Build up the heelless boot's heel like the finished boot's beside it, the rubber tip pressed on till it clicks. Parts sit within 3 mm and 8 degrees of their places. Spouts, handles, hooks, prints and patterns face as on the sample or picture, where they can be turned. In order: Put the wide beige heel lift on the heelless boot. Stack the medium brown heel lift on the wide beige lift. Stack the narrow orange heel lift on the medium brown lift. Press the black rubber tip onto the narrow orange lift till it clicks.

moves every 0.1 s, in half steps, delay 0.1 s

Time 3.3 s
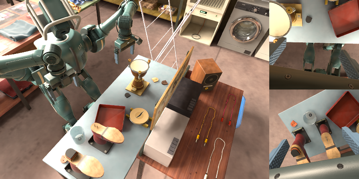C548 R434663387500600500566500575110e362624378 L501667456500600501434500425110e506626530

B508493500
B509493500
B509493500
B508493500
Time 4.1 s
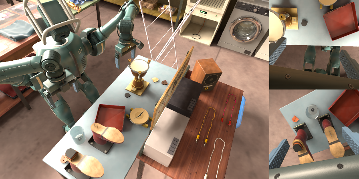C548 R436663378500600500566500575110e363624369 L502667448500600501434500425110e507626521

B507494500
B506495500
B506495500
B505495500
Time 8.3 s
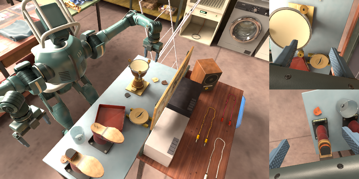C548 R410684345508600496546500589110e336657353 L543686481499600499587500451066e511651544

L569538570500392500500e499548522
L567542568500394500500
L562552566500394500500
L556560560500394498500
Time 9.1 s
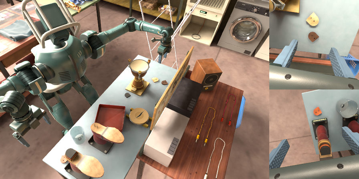C548 R410684345508600496546500589110e336657353 L566710506500600499550501587066e509668552

L503602512500396500500
L494602504500404500500
L486602497500424500500
L480602493500448500500
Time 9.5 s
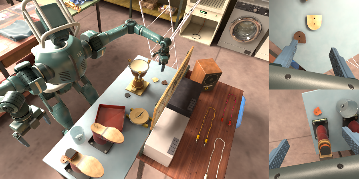C548 R410684345508600496546500589110e336657353 L566732509500600500481500598066e508673555

L477596489498474500500
L479588489e504512498
Re502502498 L485566491e506512494
L492540495500500500500
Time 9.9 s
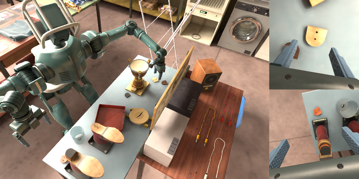C548 R410684345508600496546500589110e336657353 L562752507500600500464500593066e508676555

L496518498
hold
hold
hold
L498502500500500500497
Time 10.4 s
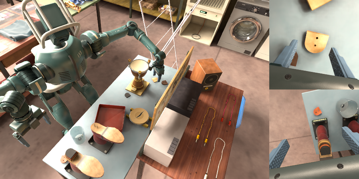C548 R410684345508600496546500589110e336657352 L561755506500600500464500593066e509677554

L496506500
L492508501
L492508499
L492510499
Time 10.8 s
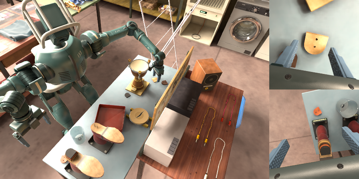C548 R410684345508600496546500589110e336657352 L560756506500600500464500593063e509677554

L492510499
L494510500
L496510500
L498512500
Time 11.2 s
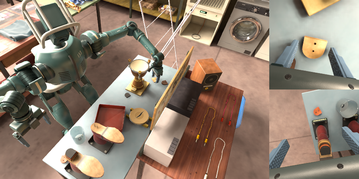C548 R410684345508600496546500589110e336657352 L559758506500600500464500593063e508677554

L500512498
L500512500
L500500500
hold
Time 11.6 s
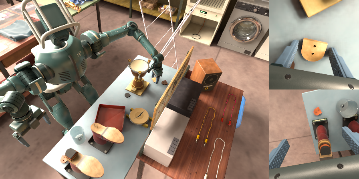C548 R410684345508600496546500589110e336657352 L559760506500600500464500593063e509677554

hold
hold
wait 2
L500500500500500500469
hold
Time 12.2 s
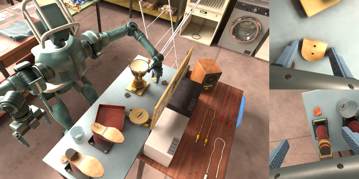C548 R410684345508600496546500589110e336657352 L559760506500600500464500593063e509677554

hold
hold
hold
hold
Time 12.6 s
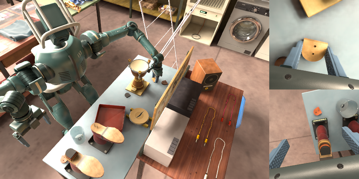C548 R410684345508600496546500589110e336657352 L559760506500600500464500593045e509677554

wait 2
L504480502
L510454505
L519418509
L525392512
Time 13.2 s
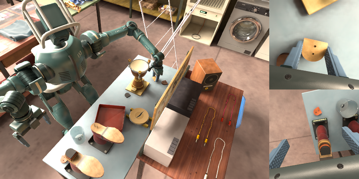C548 R410684345508600496546500589110e336657352 L559756506500600500464500593045e508677555

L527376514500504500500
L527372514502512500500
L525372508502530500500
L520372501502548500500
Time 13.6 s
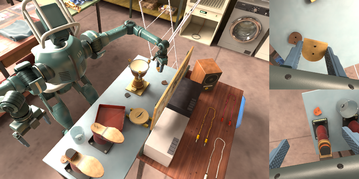C548 R410684345508600496546500589110e336657352 L565731509500600500467500595045e507676556

L507374486500566500500
L494378466500580500500
L472398440502586500500e518458469
L453420419502586500500
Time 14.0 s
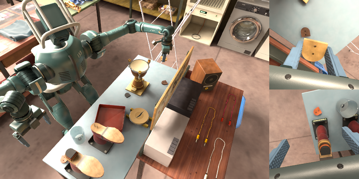C548 R410684345508600496546500589110e336657352 L567704507500600499512501599045e511670551

L436446404500588500500
L427472395500588500500
L423490393500586500500
L423498391500586502500
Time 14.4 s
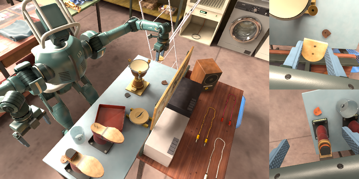C548 R410684345508600496546500589110e336657352 L555692487501600500569499572045e514663544

L423502393498588502500
L421504393498588502500e520470441
L421502391498586500500e519466431
L421500391498586500500e519468421
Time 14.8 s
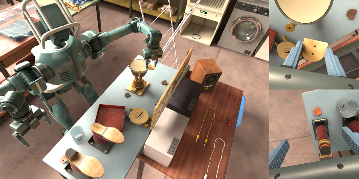C548 R410684345508600496546500589110e336657352 L539691465500600500599500516045e519658533

L421502391500586502500
L423502393500586502500
L423502393498586500500
L423500393498588500500e499480396
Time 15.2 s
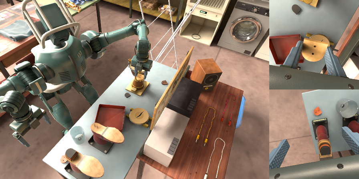C548 R410684345508600496546500589110e336657352 L522691442500600501589500455045e523652514

L421500393498588500500
L421500395498586500500
L423502393498586500500
L423502393500586500500
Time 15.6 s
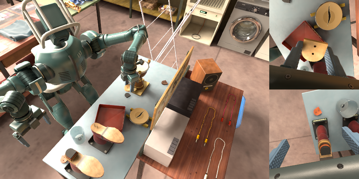C548 R410684345508600496546500589110e336657352 L506691419500600500544500410045e521649491

L423502395500586500500e456500387
L423504395498586500500e447502389
L423510395498576500500e437508394
L425518397498562500500
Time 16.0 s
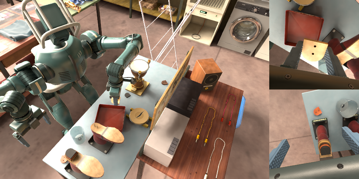C548 R410684345508600496546500589110e336657352 L490692397500600501483501402045e513649466

L434536408498542498500
L449552425498522498500
L473554456498508500500
L493542484
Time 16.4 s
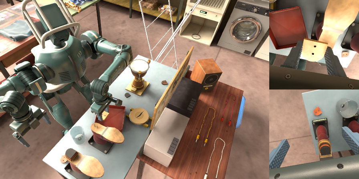C548 R410684345508600496546500589110e336657352 L476699377500600501451501413045e499654447

L502524500
L502508502
hold
hold
